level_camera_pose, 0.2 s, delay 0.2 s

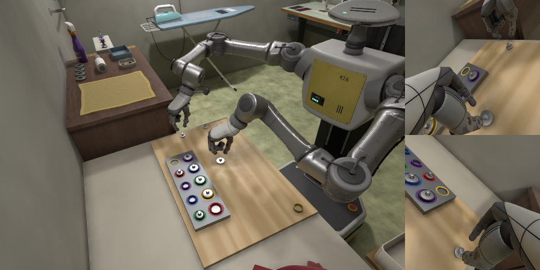R -139 643 874, 0 100 -1, -80 0 -60, 11, tips 15 31 134, 17 70 135, 7 47 80, -11 43 72. L 24 641 699, 0 100 0, 100 0 3, 11, tips 15 -31 134, 17 -69 136, 7 -47 80, -11 -43 71. Base. Camera 713, -4 62 78, 100 7 0
R465661469500600499420500440011t500500500i500500500m500500500r500500500 L506660425500600500600500503011t500500500i500500500m500500500r500500500 B500500500

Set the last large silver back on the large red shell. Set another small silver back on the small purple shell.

R465665469500600501421500439011m499500500 L506665425500600501600500503011r500500501
